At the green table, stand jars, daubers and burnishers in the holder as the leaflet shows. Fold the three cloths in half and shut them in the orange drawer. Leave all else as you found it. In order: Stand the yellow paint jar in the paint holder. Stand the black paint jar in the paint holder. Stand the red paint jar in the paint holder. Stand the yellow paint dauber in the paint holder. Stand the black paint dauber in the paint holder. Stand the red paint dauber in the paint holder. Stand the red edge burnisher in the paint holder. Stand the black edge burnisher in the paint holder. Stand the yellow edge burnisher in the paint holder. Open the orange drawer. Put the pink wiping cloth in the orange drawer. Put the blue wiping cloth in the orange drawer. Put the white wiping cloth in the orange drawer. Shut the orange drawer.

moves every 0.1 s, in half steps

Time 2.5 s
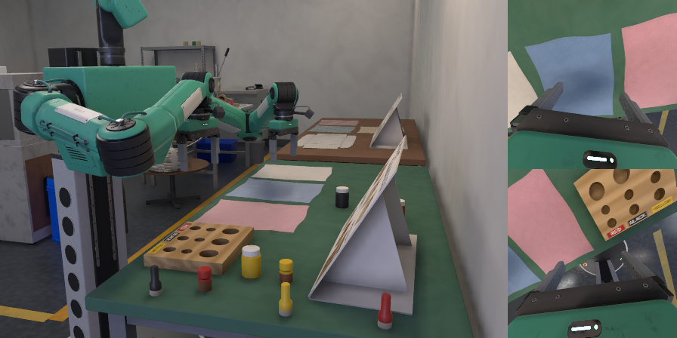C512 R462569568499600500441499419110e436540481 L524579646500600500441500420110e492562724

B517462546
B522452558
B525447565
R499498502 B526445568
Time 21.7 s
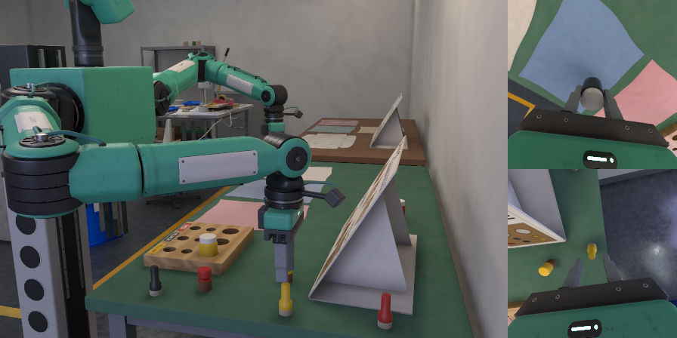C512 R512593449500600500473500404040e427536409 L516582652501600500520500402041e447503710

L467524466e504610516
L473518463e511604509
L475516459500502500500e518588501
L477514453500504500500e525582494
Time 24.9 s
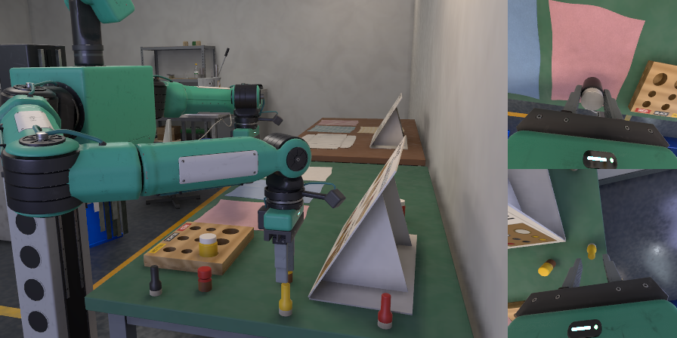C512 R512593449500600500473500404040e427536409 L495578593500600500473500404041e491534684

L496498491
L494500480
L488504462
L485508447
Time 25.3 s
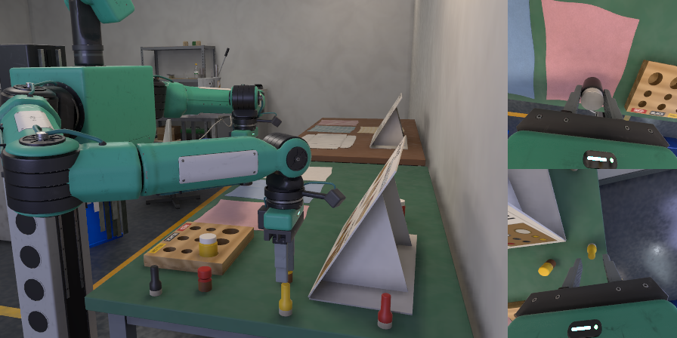C512 R512593449500600500473500404040e427536409 L494579588500600500473500404041e495535680

L482510429
L480510418
L475510413
L477512411499502497500
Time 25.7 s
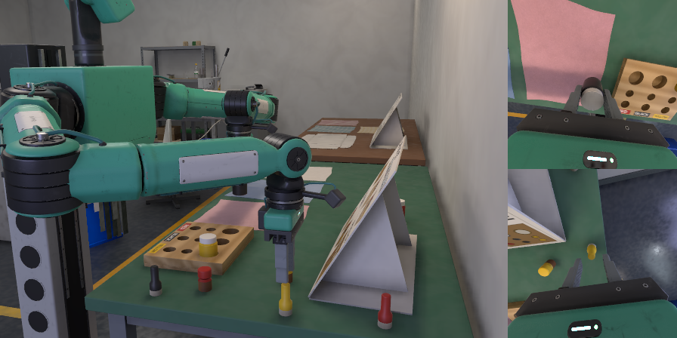C512 R513593449500600500473500404040e427536409 L490581572499600500473500404041e506539661

L477512411
L477512411
L475510413
L477510414
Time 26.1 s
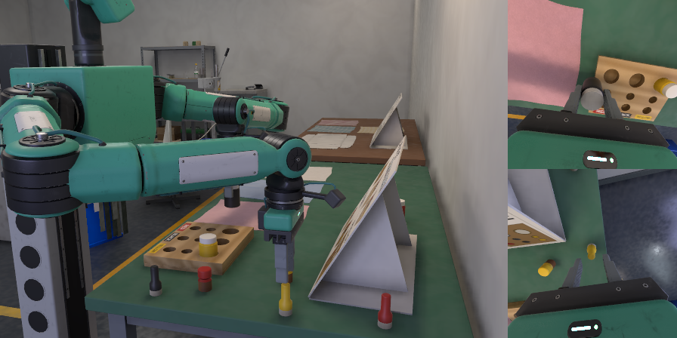C512 R512593449500600500473500404040e427536409 L485585550500600501472501404041e513542639

L478512412e514510403
L477514414e508506405
L479514419
L480514429
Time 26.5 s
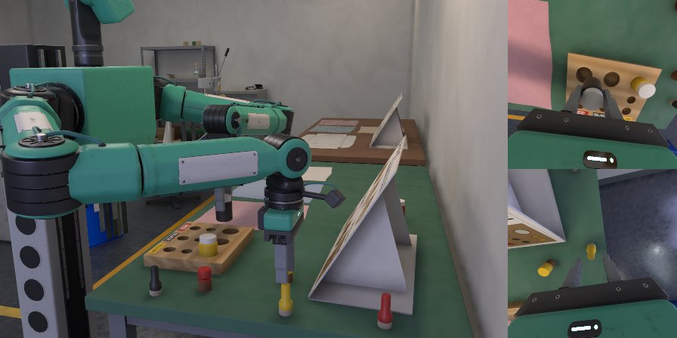C512 R512593448500600500473500404040e427536409 L481588532500600501472501404041e515544618

L483516443
L486516454
L489518468
L490516478
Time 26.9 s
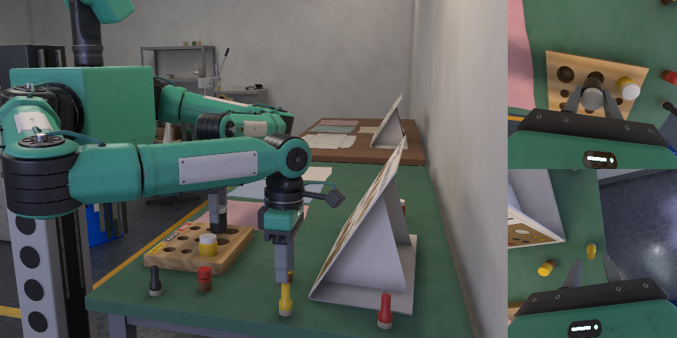C512 R512593448500600500473500404040e427536409 L479592523500600501472501404041e514546607

L494512487
L496506491
hold
hold
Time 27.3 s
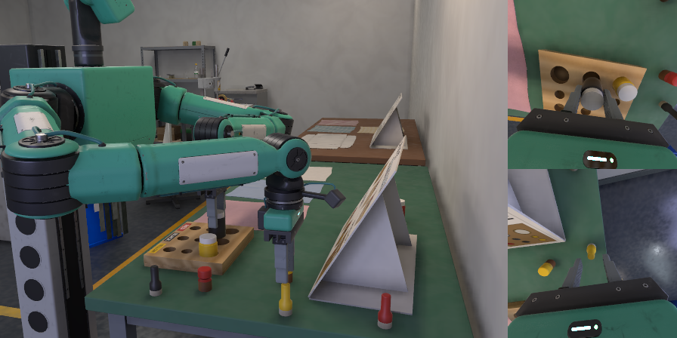C512 R512593448500600500473500404040e427536409 L478594521500600500472500404041e514548605

hold
hold
hold
L500498504
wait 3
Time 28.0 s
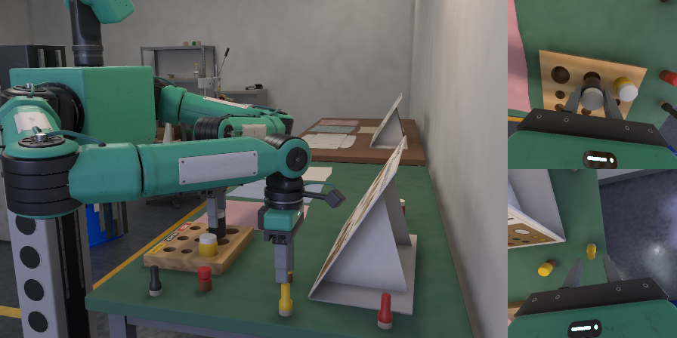C512 R512593448500600500473500404040e427536409 L478594521500600500472500404041e514548605

L502502504
L505504503
L505506503
L503508502
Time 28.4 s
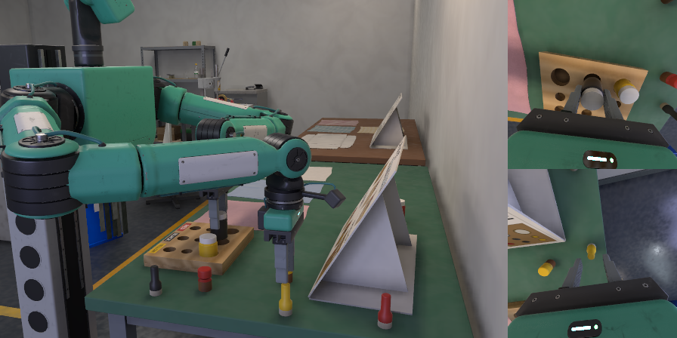C512 R512593448500600500473500404040e427536409 L479595521500600500472500404041e514548606

L503508502
L501508503
hold
L499502502
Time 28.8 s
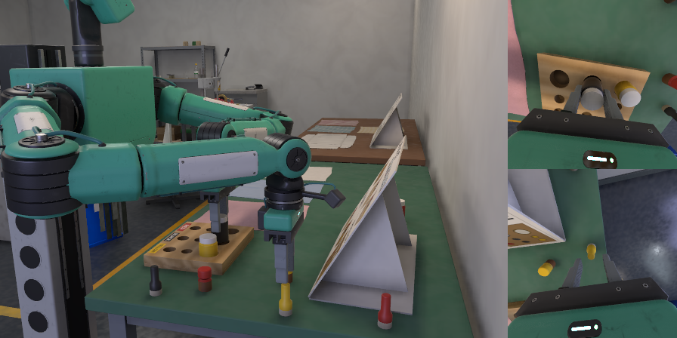C512 R512593448500600500473500404040e427536409 L480597521500600500472500404041e513549606

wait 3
L498498503
L498500503
L498502503
L499504502
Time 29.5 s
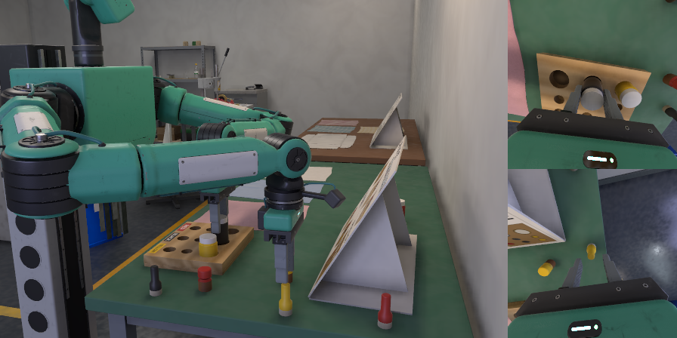C512 R512593448500600500473500404040e427536409 L480597521500600500472500404041e513549606

L499504502
L499504502
L499504502
hold
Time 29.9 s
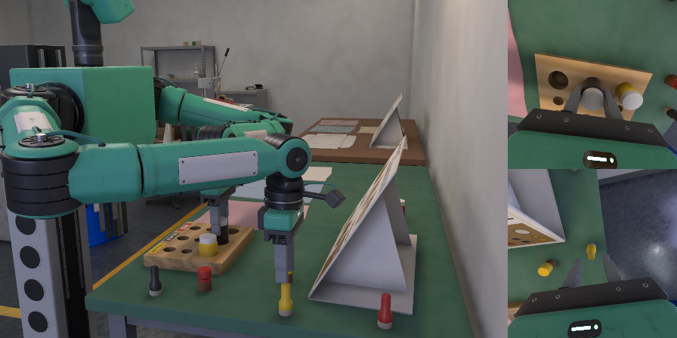C512 R512593448500600500473500404040e427536409 L480599521500600500472500404041e513550606

L498500503
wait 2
L499498502
hold
L499504502
L499508502
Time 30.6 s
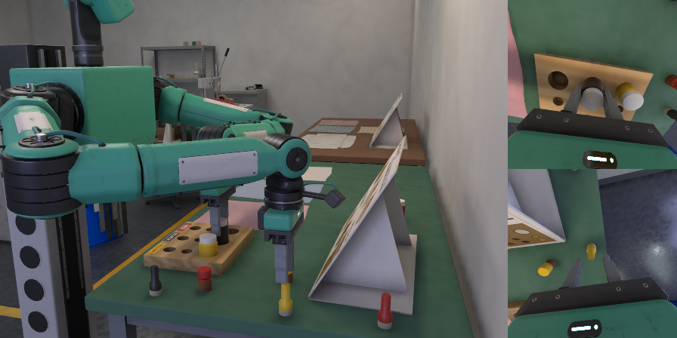C512 R512593448500600500473500404040e427536409 L480599521500600500472500404041e513551606

L499512502
L499510502
L498510503
L498508503
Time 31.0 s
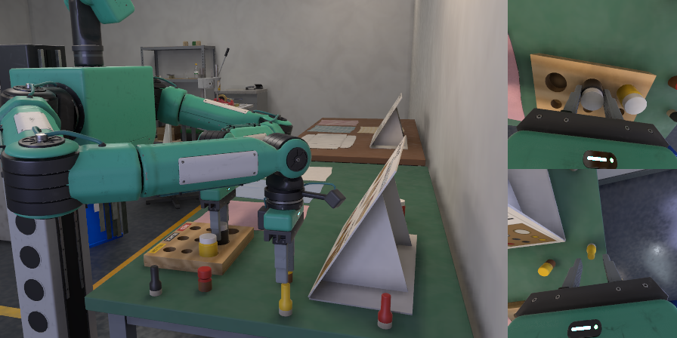C512 R512593448500600500473500404040e427536409 L480602521500600500472500404041e513552607

hold
L499502502
hold
hold
L499502502500500500516
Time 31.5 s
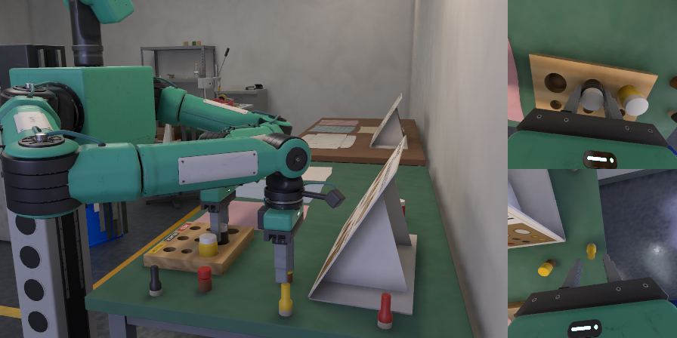C512 R512593448500600500473500404040e427536409 L480603521500600500472500404041e513552607

hold
hold
hold
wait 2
L499492502
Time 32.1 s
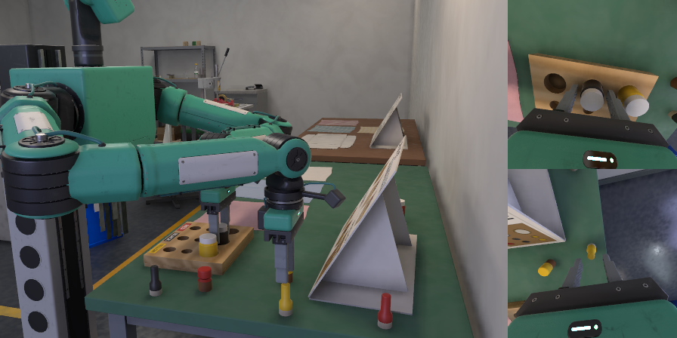C512 R512593448500600500473500404040e427536409 L480603521500600500472500404057e513553607

L499484502
L499470502
L498460503
L503452507e508470502
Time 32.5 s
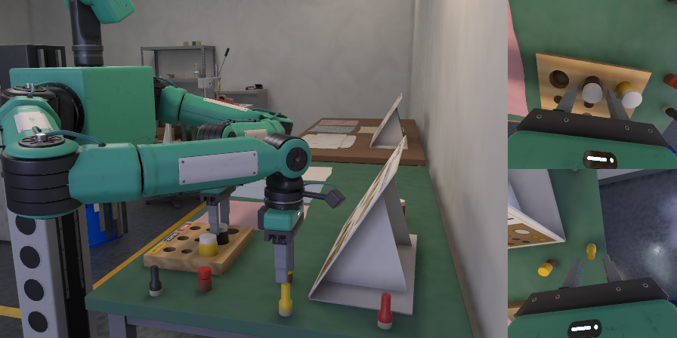C512 R512593448500600500473500404040e427536409 L480596521500600500472500404057e513550606

L509452512498500499504
L522458525498504499500
L535468540499506497500
L551480554499508497500
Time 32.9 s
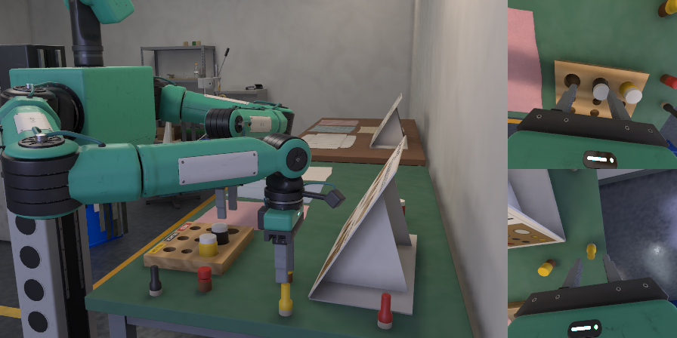C512 R512593448500600500473501404040e427536409 L485589527502600499469500405061e515544612

L563488566498510496500
L571492573498512496500
L572494574498512496500
L573496577499512495504
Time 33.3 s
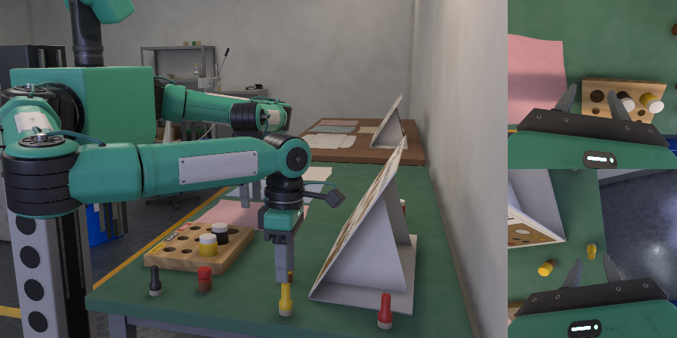C512 R512593449500600500473500404040e427536409 L500587542504600497461499408061e515542631

L573498577499512495503e484484596
L574496575498512496500
L574494575498512496500
L574496575499512495500
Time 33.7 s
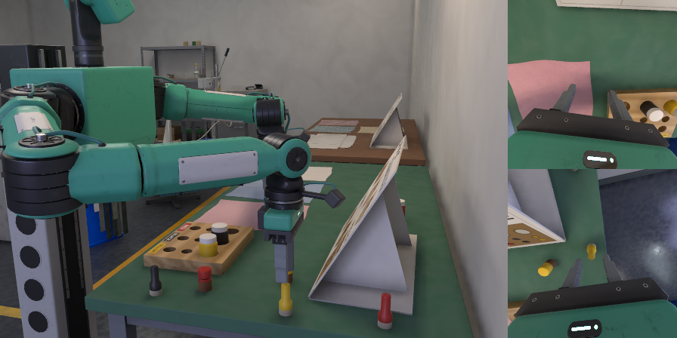C512 R512593449500600500473500404040e427536409 L516587558507600495453499412064e510539651

L574496575499512495503
L574496575498510496500
L572496574498510496500
L573496569499512495500e473488552
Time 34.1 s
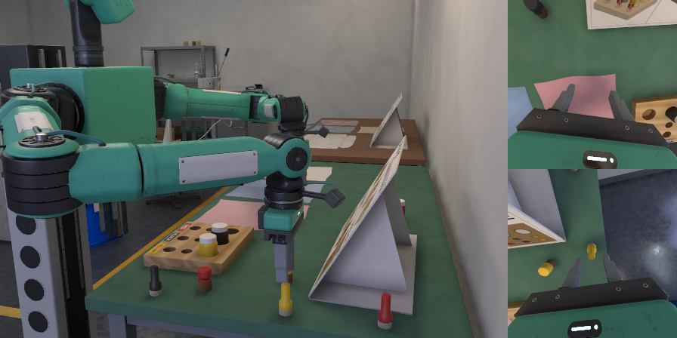C512 R512593449500600500473500404040e427536409 L530586572509599493447499415067e504538666

L575496562499514495500
L580496546497514493500
L584498532496514495504
L587500515496514495500
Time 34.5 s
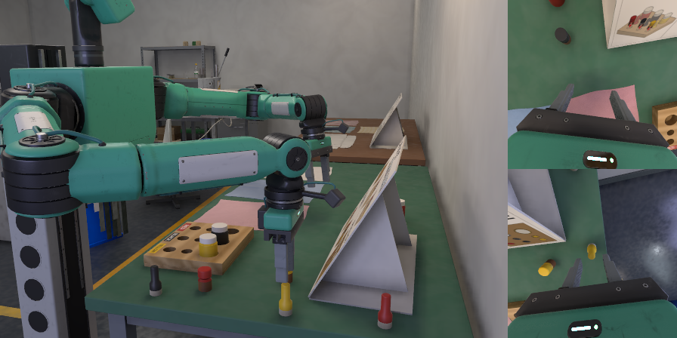C512 R512593449500600500473500404040e427536409 L549586583512599489437499422071e501537672

L590500503497514493497
L589500495495514492500
L590500491495516492500e520500463
L591500492495516492500e524496456
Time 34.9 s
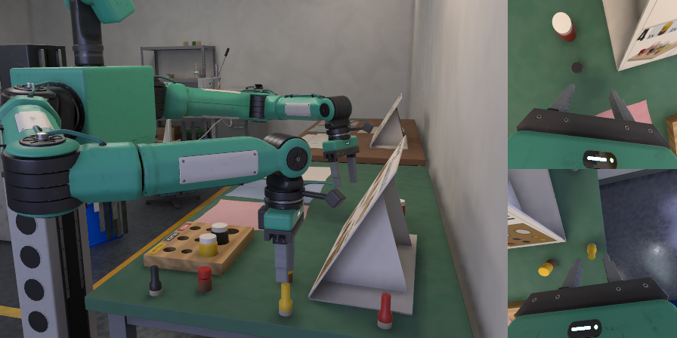C512 R513593449500600500473500404040e427536409 L568586583514598485429499430068e504537666

L590498491494514494500
L584502488494512494500
L578502484497510493500
L568504480498508496500
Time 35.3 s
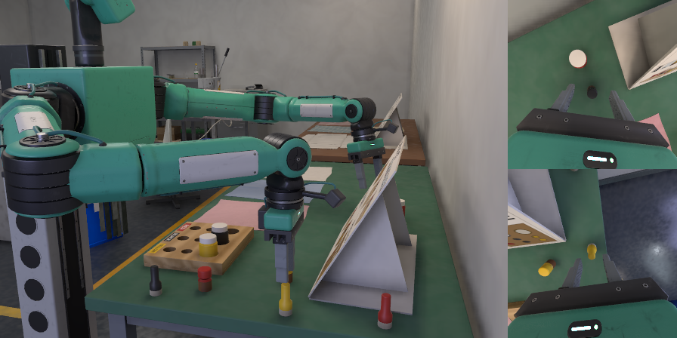C512 R513593449500600500473500404040e427536409 L586587581516597480423500436068e508538656

L561504476
L555506475499502497500
L552508473
L543506475
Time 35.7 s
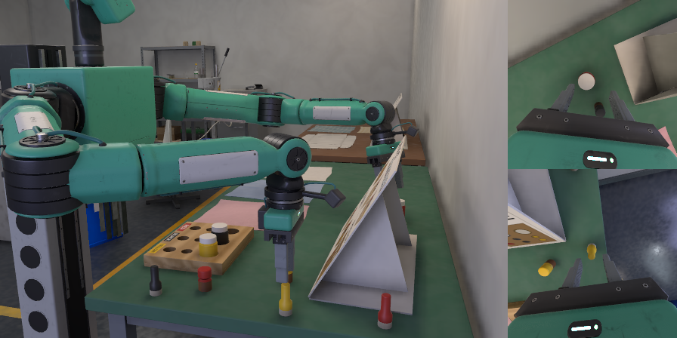C512 R513593449500600500473500404040e427536409 L597589577516597480422499438068e513538643

L534506478
L524502484
L515500490
L508498495
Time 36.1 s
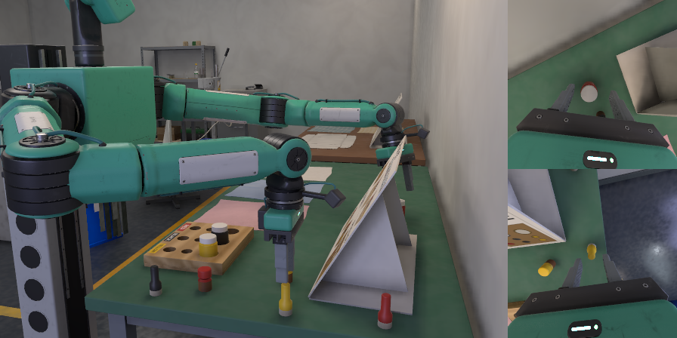C512 R512593449500600500473500404040e427536409 L603591574516597480422500437068e515538634

hold
hold
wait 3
L496498500
hold
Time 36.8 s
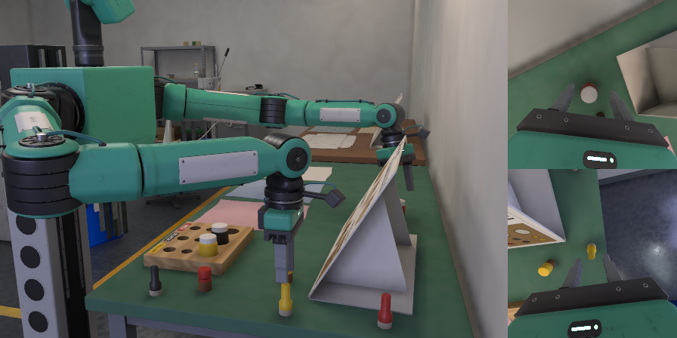C512 R512593449500600500473500404040e427536409 L603591573516597480422500437068e515538633

hold
hold
L497504505
L496508507
L494516510500498500500e499504502
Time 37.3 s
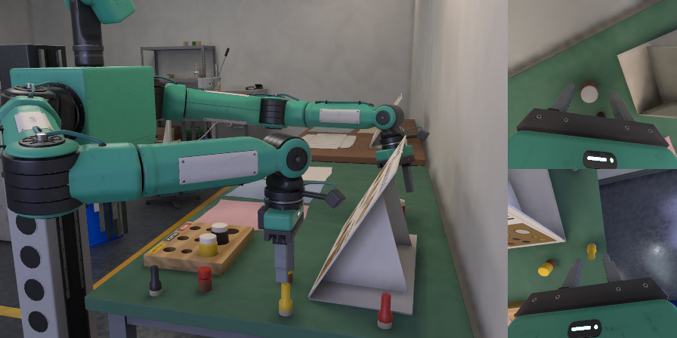C512 R512593449500600500473500404040e427536409 L603592574516597480422500437068e515539634

L493524512
L494532513
L495536509
L495536504
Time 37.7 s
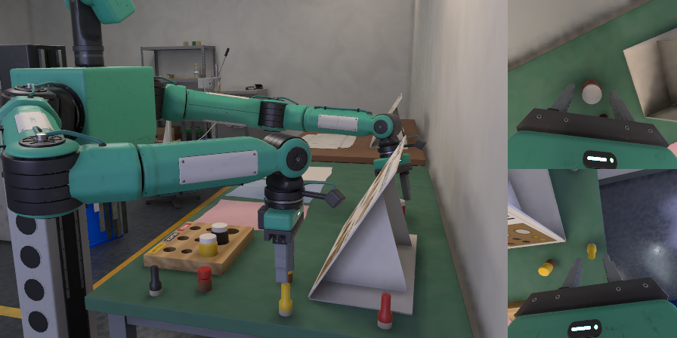C512 R512593449500600500473500404040e427536409 L602599576516597480423500437068e514541636

L496534502
L497522501
L497514501
hold
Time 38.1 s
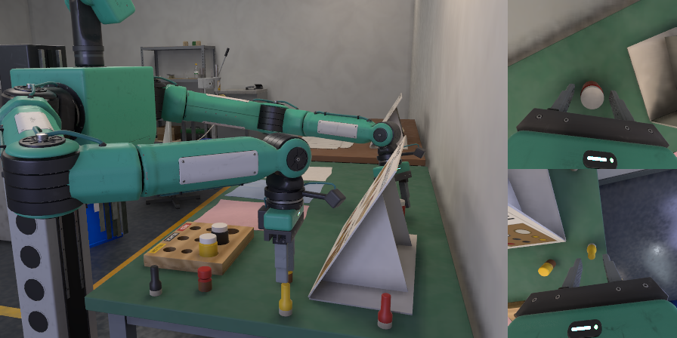C512 R512593449500600500473500404040e427536409 L602604576516597480423500437068e514544636

hold
hold
L497498501500500500496
hold
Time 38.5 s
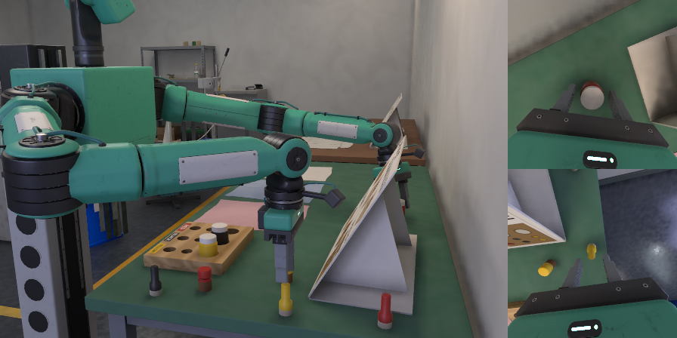C512 R512593449500600500473500404040e427536409 L602604576516597480423500437064e514544636

L499498502500500500496
hold
L497496501500500500496
hold
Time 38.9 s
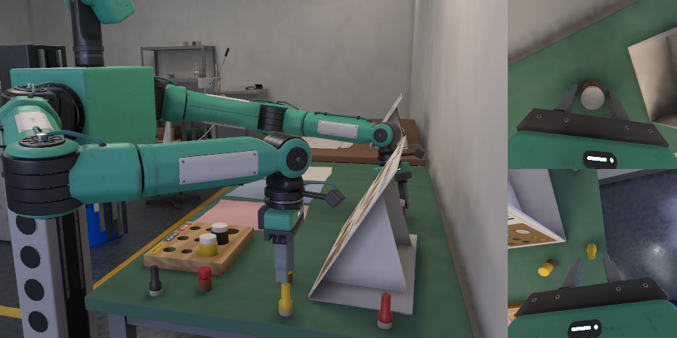C512 R512593449500600500473500404040e427536409 L602604576516597480423500437056e514544635

L497498501500500500496
hold
L497498501498500499496
hold
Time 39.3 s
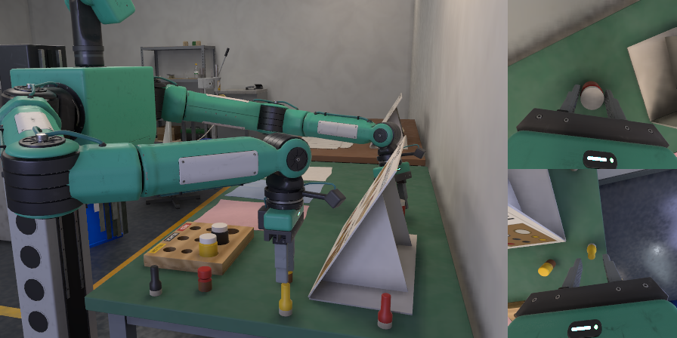C512 R512593449500600500473500404040e427536409 L602604576516596480423500437048e514544635

L496498502500500500496
hold
L499498502500500500496
hold
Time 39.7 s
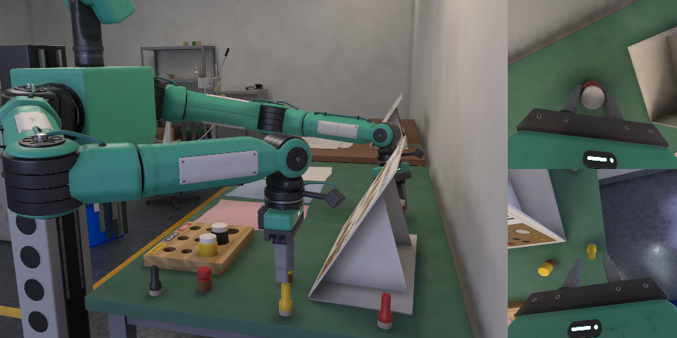C512 R512593449500600500473500404040e427536409 L602604576516597480423500437041e513545636

L497498501500500500496
hold
L497498501500500500496
L497498501500500500505
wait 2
L497490501
L497482501
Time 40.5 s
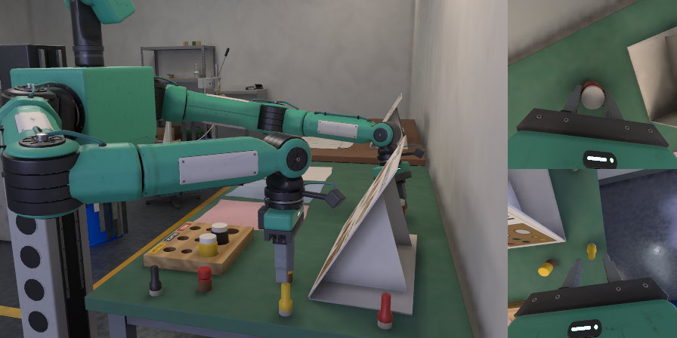C512 R513593449500600500473500404040e427536409 L602604576516597480423500437041e514544636

L497468501
L496458502501500498500
L498446503
L493440503e502470504
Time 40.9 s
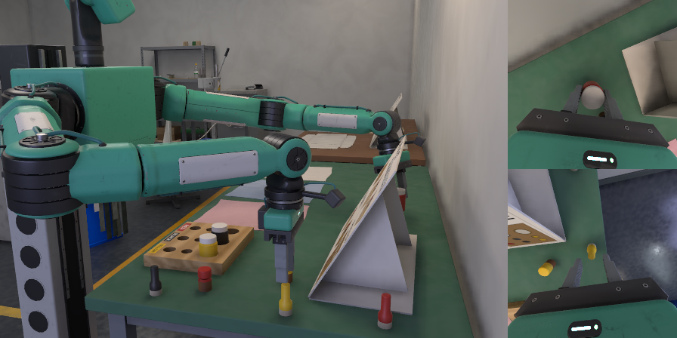C512 R512593449500600500473500404040e427536409 L602595576517597480423500437041e514541637

L483446509500498500500e499474518
L468456514500496500500e494484534
L448470520500492500500e486494555
L434480528500490500500e479496569
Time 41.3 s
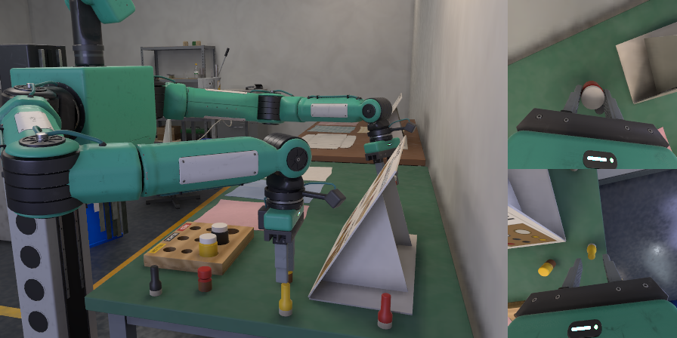C512 R513593449500600500473500404040e427536409 L594586579518596481425501433041e512537646

L421490534499488502500e472502577
L414496534499486502500e472502574
L408498529499484502500
L405500522499484502500
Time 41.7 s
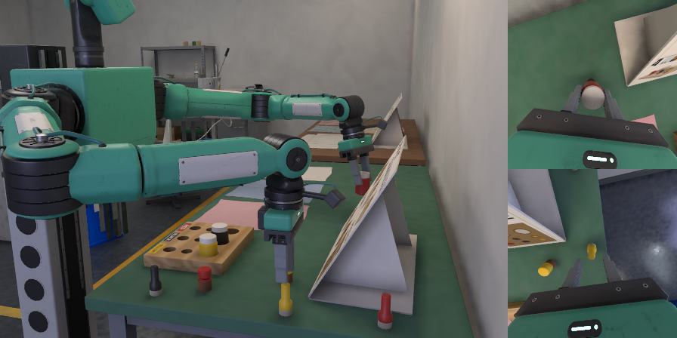C512 R512593449500600500473500404040e427536409 L576586585520596483433501426041e505537663

L403500509499484502500
L402500499501482503500
L400502488501482503500
L397504480500482500500e488502516
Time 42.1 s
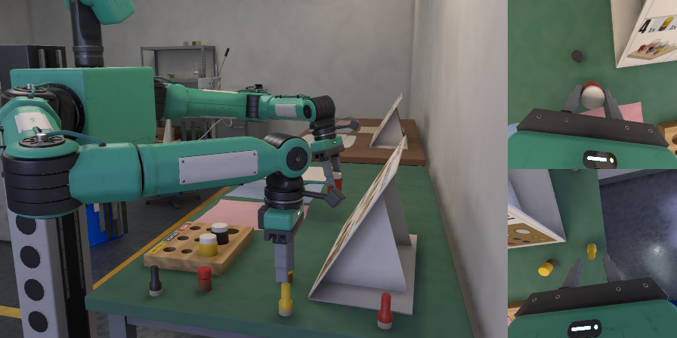C512 R512593449500600500473500404040e427536409 L556586584522596485443501418041e500538672

L397504477500480500500e492498514
L396502475499480502500
L399502470499484502500
L405502464500486500500
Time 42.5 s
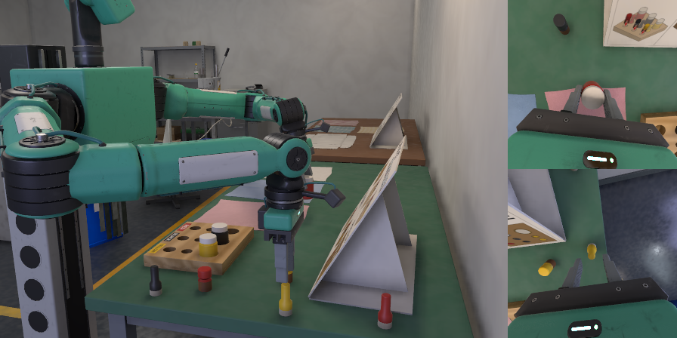C512 R512593449500600500473500404040e427536409 L535587578524596488454500411041e499538674

L408504451500488500500
L412504445501488503500
L415504439501490503500
L419504437500492500500e534512432
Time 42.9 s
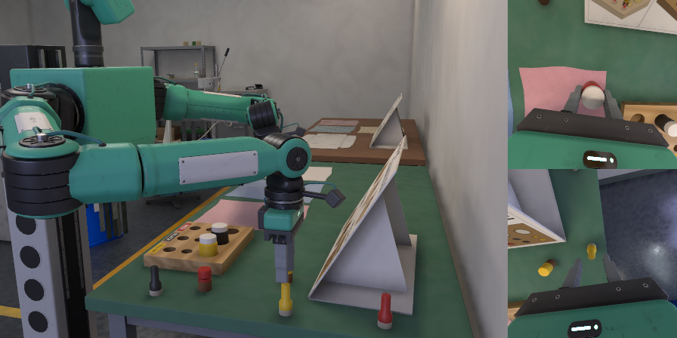C512 R513593449500600500473500404040e427536409 L517588566524597490462500408041e504541665

L419504437500492500500e534510420
L419502437500492500500
L417502436500492500500
L419504437500492500500
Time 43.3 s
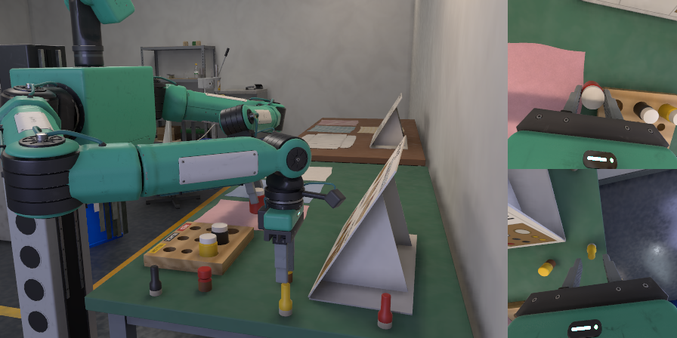C512 R512593449500600500473500404040e427536409 L501589552525597492468501405041e511544647

L422504439498492499500
L430506446498494499500
L441512458499496502500
L456518469499496502500
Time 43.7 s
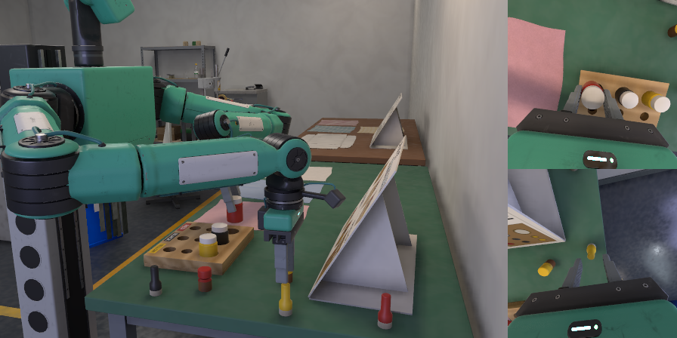C512 R512593448500600500473500404040e427536409 L488591542525596493471500404041e514549628

L475520483e499512471
L490518494
L497514501
L499510502
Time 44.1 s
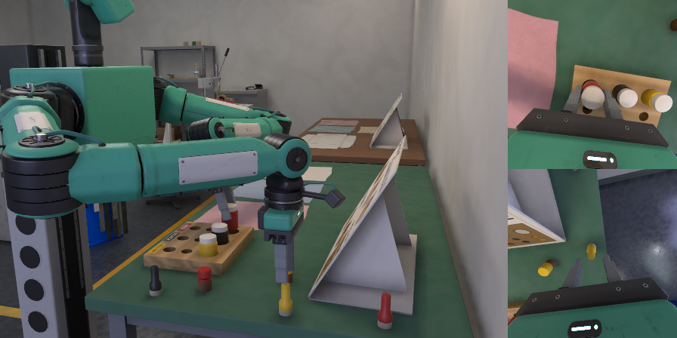C512 R512593449500600500473500404040e427536409 L485596539525597493472500404041e513551624

L499504502
hold
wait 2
L498500503
hold
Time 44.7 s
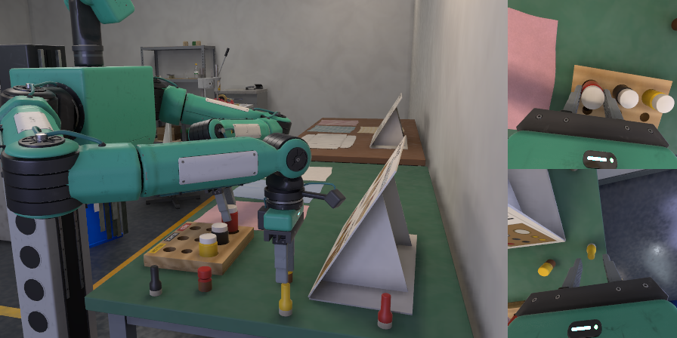C512 R512593448500600500473500404040e427536409 L485596539525597493472500404041e513552624

L500504504
L500506504
L499506502
L499504502
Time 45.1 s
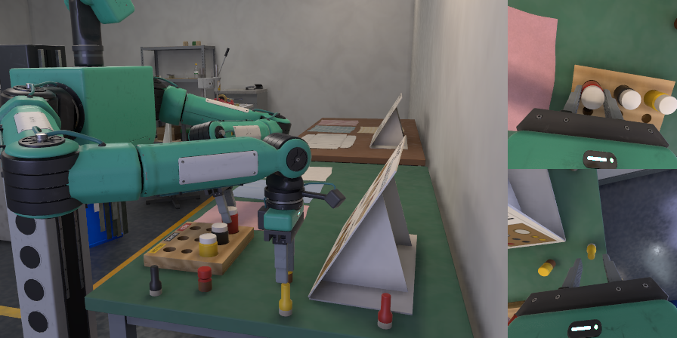C512 R512593449500600500473500404040e427536409 L485598539525597493472500404041e513552625

L499504502
hold
hold
L499500502
hold
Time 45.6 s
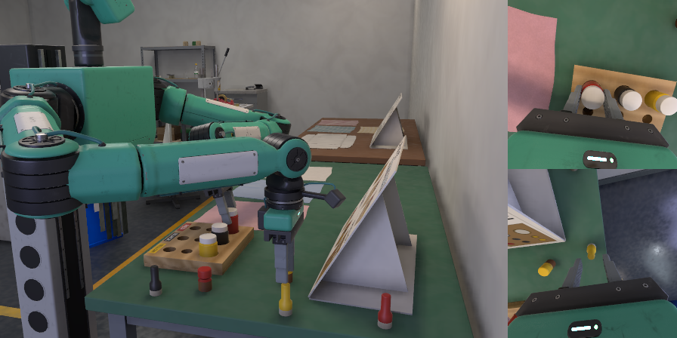C512 R512593448500600500473500404040e427536409 L485598539525597493472500404041e513553625

hold
L496502502
L496508502
L499512502
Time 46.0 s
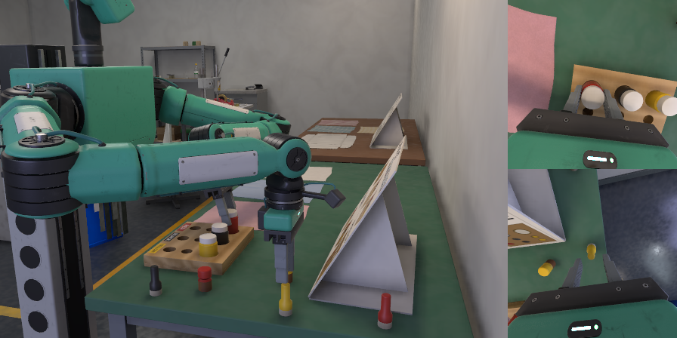C512 R512593448500600500473500404040e427536409 L485600539525597493472500404041e513553625

L499512502
L499510502
L499506502
L499504502
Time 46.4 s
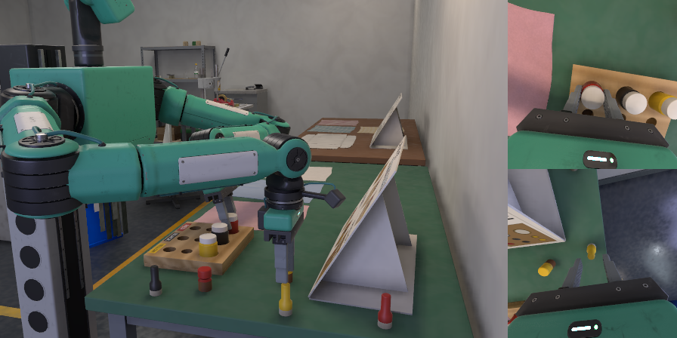C512 R512593449500600500473500404040e427536409 L485602539525597493472500404041e512555625

hold
L498500503
hold
hold
L499500502501500498516
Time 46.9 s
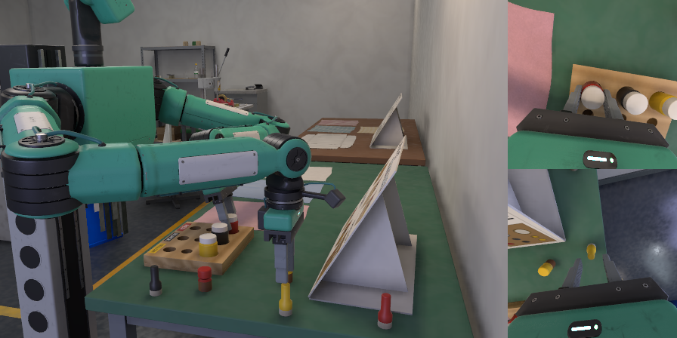C512 R512593448500600500473500404040e427536409 L485602539525597493472500404041e512555625

hold
hold
hold
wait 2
L499492502
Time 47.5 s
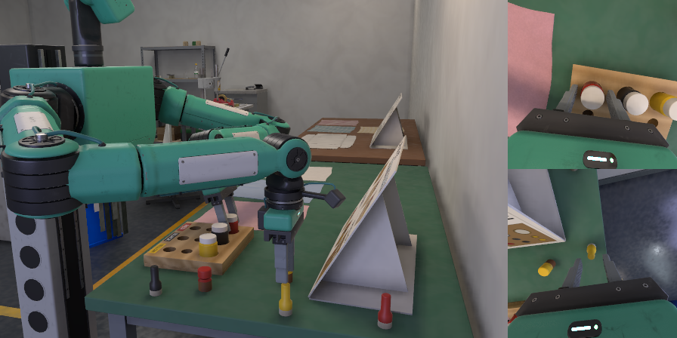C512 R512593449500600500473500404040e427536409 L485603539526596493472501404057e512555625

L499484502
L499470502499500502500
L498460503
L503452507
